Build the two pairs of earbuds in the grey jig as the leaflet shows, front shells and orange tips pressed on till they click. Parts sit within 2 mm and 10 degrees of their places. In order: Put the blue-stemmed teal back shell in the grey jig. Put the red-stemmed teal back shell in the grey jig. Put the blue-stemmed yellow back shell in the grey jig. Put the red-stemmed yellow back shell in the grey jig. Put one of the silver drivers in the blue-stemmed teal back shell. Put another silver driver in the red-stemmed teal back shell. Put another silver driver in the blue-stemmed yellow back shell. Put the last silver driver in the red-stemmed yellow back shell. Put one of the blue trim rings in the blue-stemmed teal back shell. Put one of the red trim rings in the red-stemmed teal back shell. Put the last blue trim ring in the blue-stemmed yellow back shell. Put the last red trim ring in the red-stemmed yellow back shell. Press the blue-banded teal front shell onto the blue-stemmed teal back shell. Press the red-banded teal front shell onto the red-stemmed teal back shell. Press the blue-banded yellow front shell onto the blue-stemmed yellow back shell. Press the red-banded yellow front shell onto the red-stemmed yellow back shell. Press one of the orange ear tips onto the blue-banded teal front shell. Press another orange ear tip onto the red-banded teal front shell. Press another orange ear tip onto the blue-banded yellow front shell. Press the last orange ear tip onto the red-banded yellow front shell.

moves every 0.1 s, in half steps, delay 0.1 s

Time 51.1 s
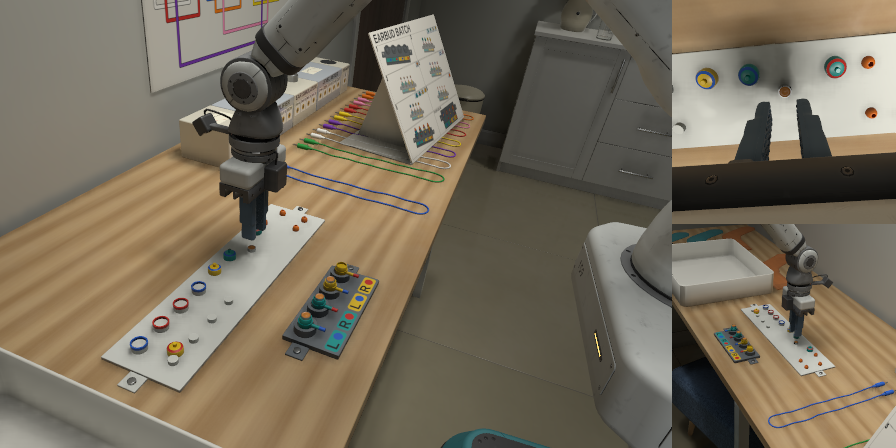C531 R478607410501600500536500593021e542483392

hold
hold
hold
hold
R502508499
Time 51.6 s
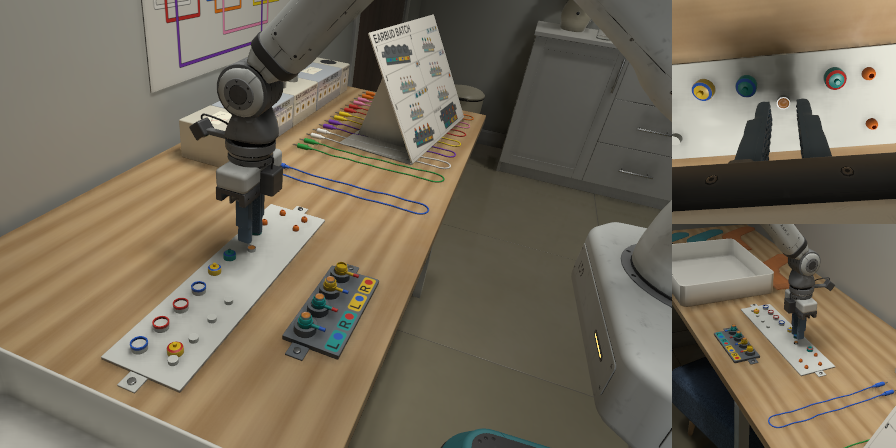C531 R478608410501600500536500593021e542484392

R505516497
R505522497
R502522499
R500518500
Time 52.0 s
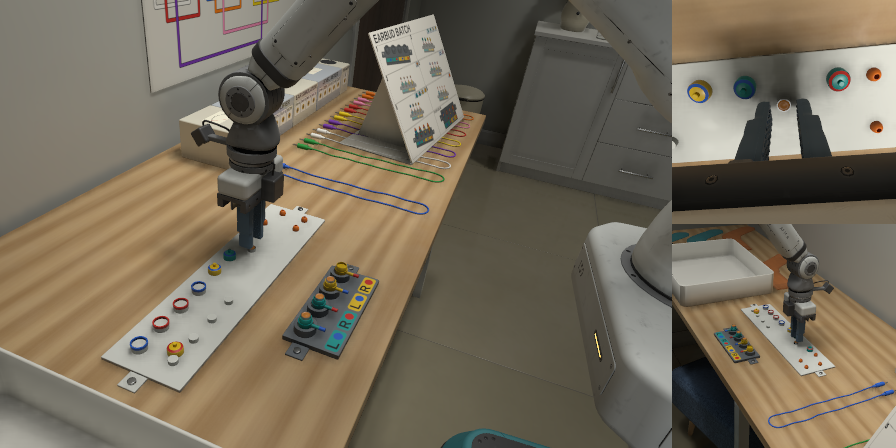C531 R478611410500600500536500593021e540486393

R500510500
hold
hold
R500500500
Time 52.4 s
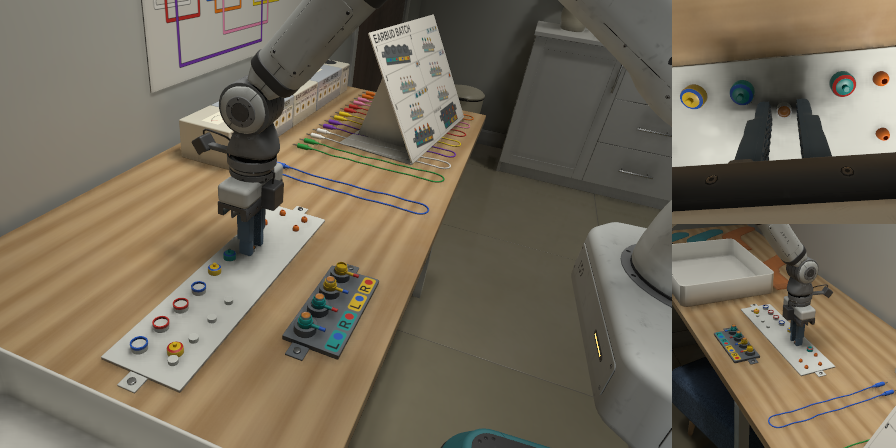C531 R478613410500600500536500593021e540487393

hold
R500500500500500500489
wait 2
R500498500500500500496
hold
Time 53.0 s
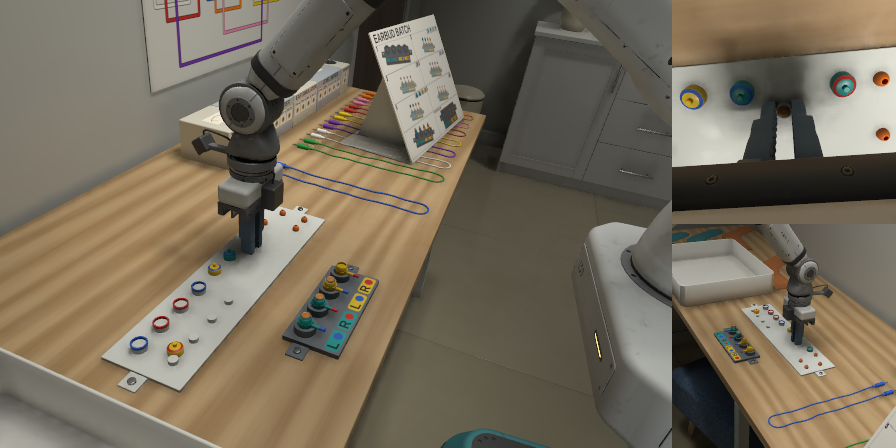C531 R478613410500600500536500593012e540487393

hold
R500498500
R500486500
R504470499
R518452494
R538444487
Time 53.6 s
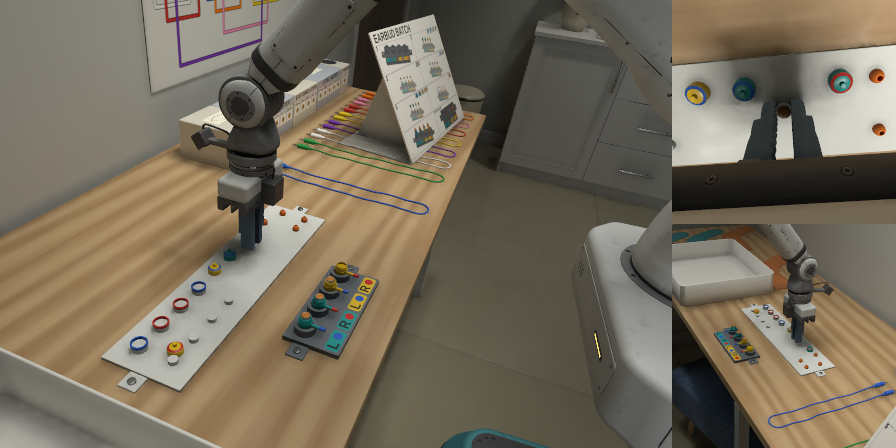C531 R479610410500600500536500593012e541485392

R564456477
R585478468
R593494466
R593498466
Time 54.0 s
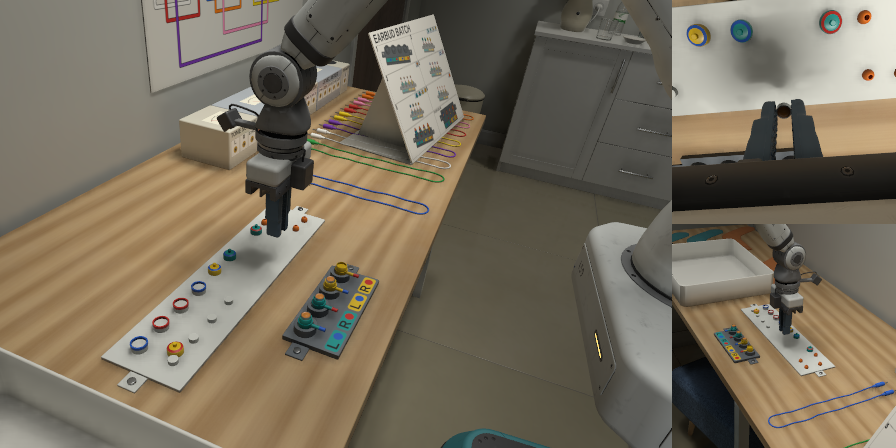C531 R494602404500600500536500593012e553471388

R589502467
R578504471
R555508481
R532510490
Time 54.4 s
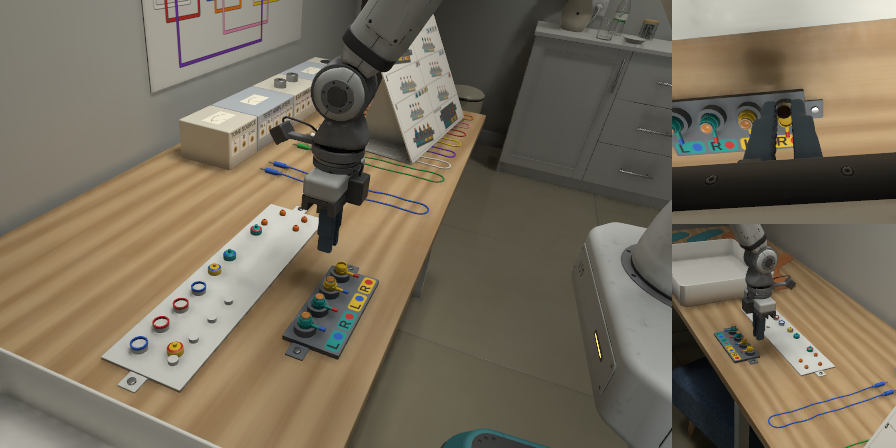C531 R511602397500600500536500593012e559465385

R514508495
hold
hold
R500500500
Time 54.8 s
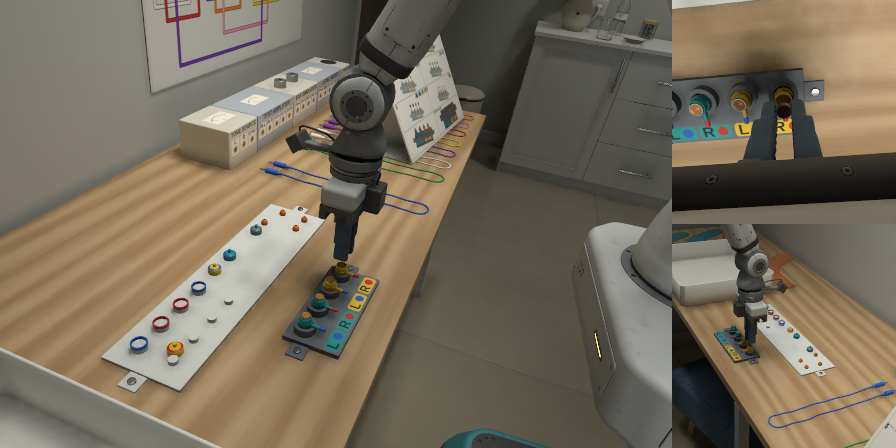C531 R514603396500600500536500593012e559465385

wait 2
R500510500
R500518500
R500518500
R500512500
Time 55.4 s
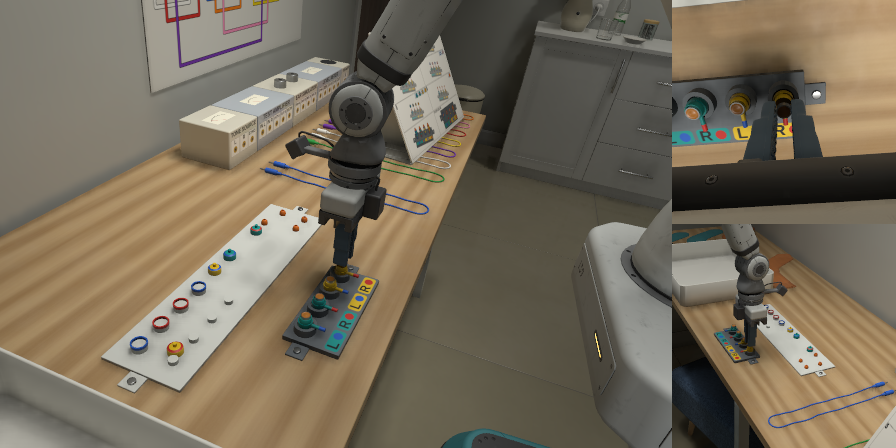C531 R514606396501600500536500593012e557466386

R500508500
R500508500
hold
hold
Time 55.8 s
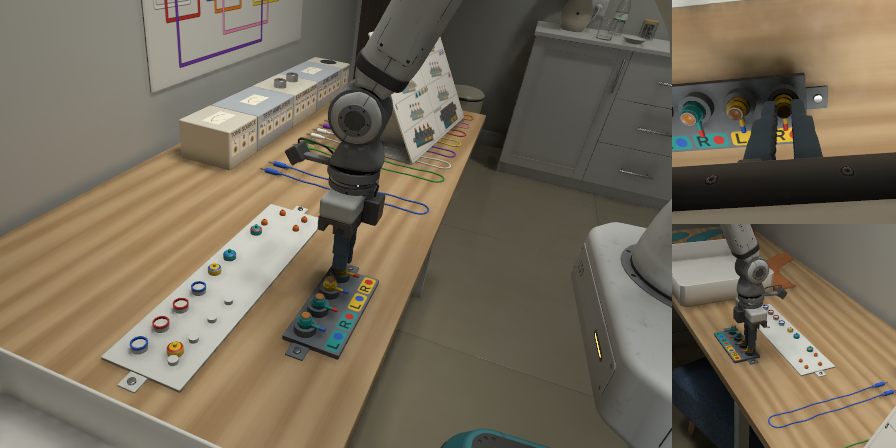C531 R514608396500600500536500593012e556467386

R500500500500500500516
hold
hold
hold
